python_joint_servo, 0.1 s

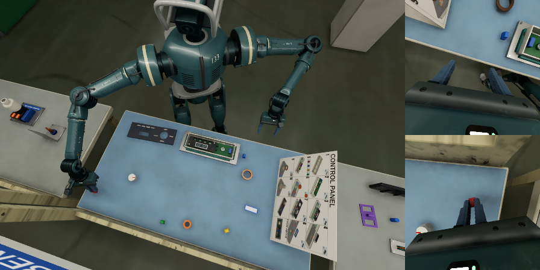R joints 42 80 -61 64 -85 50 -10, 440 -656 888, 36 -7 -93, -18 -98 0, 11. L joints 51 84 -72 131 -117 59 28, 369 299 930, 32 -14 -94, -42 -91 -1, 77. Torso joints 451. Base. Camera 698 -118 1873, -39 7 -92, 23 97 -2
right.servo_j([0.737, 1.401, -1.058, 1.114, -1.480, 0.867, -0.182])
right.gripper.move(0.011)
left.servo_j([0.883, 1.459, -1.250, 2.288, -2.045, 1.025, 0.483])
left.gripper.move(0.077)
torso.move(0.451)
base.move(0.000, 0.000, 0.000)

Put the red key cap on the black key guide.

right.servo_j([0.731, 1.506, -1.052, 1.331, -1.494, 0.879, -0.134])
right.gripper.move(0.007)
